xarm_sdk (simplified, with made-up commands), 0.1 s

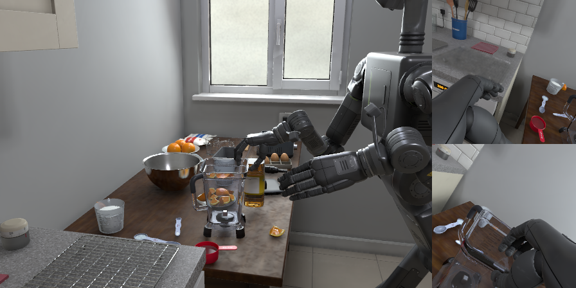R 458 -68 240, 40 -4 -91, 91 -8 40, 31, tips 15 24 124, 21 70 125, 4 70 125, -12 70 122, -28 72 109. L 348 343 338, 38 -68 -62, -91 -41 -10, 96, tips 15 12 123, 21 -106 124, 4 -106 125, -13 -107 122, -28 -104 102. Base. Camera 530 1176 653, 2 -96 -26, -100 -2 -1
right.set_servo_cartesian([458.1, -67.6, 240.0, 156.1, 0.3, 84.8])
right.set_gripper_position(276)
right.move_thumb(15.0, 23.7, 124.0)
right.move_index(20.9, 69.5, 125.1)
right.move_middle(4.1, 70.2, 124.8)
right.move_ring(-12.4, 70.4, 121.7)
right.move_little(-27.5, 72.3, 109.4)
left.set_servo_cartesian([348.1, 342.7, 338.2, -171.0, -50.8, -72.8])
left.set_gripper_position(850)
left.move_thumb(15.0, 11.9, 123.1)
left.move_index(21.1, -105.6, 124.2)
left.move_middle(4.0, -106.2, 125.3)
left.move_ring(-12.6, -106.9, 121.5)
left.move_little(-28.1, -104.4, 102.2)
base.move(0.0, 0.0, 0.0)

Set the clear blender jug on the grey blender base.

right.set_servo_cartesian([457.5, -66.6, 211.8, 156.1, 0.2, 84.9])
right.set_gripper_position(279)
right.move_thumb(15.1, 23.4, 124.0)
right.move_index(20.9, 69.7, 125.1)
right.move_middle(4.1, 70.3, 124.9)
right.move_ring(-12.5, 71.0, 121.8)
right.move_little(-27.5, 72.1, 109.4)
left.set_servo_cartesian([347.9, 342.7, 338.3, -171.0, -50.7, -72.8])
